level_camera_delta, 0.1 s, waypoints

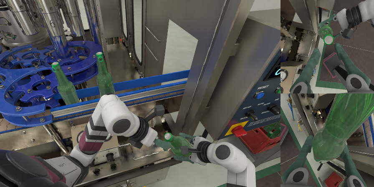R 167 579 296, -42 74 53, 34 -41 85, 78. L 63 461 255, 57 81 16, 61 -29 -73, 44. Head 29 43. Camera 1591, 0 68 73, 100 0 0

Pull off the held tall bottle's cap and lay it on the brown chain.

R499496498500500500491 L511514500499502495494 E504497
